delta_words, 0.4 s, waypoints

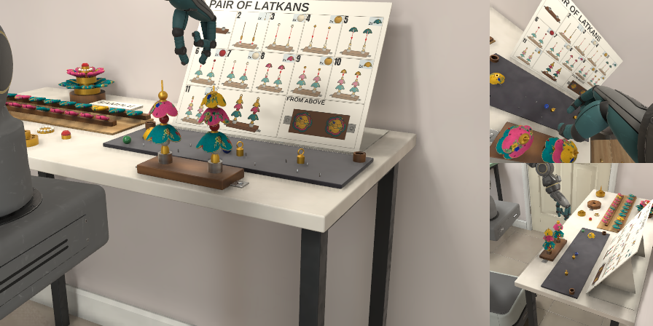R -84 153 1021, -6 100 -6, 75 8 66, 13, tips 13 22 103, 14 57 104, 5 37 61. Camera 344, 0 31 95, 100 0 0

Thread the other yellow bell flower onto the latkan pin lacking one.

R left 69 down 90 away 116 tipaway 3 cw 8 tipright 4 open 9t500493501i499506501m500500501
